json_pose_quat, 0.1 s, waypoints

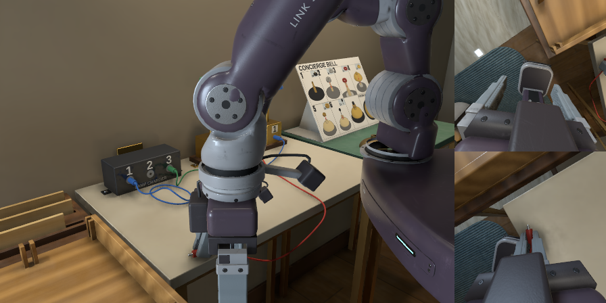R 450 -127 16, 30 12 -95, 38 -92 0, 12. L 394 122 137, 0 0 -100, 0 -100 0, 94. Base. Camera 395 483 434, 1 -94 -34, -100 -1 -1
{"right": {"position": [0.450, -0.127, 0.016], "rotation": [0.031, -0.968, -0.191, -0.159], "gripper": 0.012}, "left": {"position": [0.394, 0.122, 0.137], "rotation": [0.000, -1.000, 0.000, 0.001], "gripper": 0.094}, "base": [0.000, 0.000, 0.000]}

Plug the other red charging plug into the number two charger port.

{"right": {"position": [0.453, -0.134, 0.050], "rotation": [0.035, -0.968, -0.193, -0.156], "gripper": 0.001}, "left": {"position": [0.394, 0.122, 0.138], "rotation": [-0.001, -1.000, 0.000, 0.001]}}
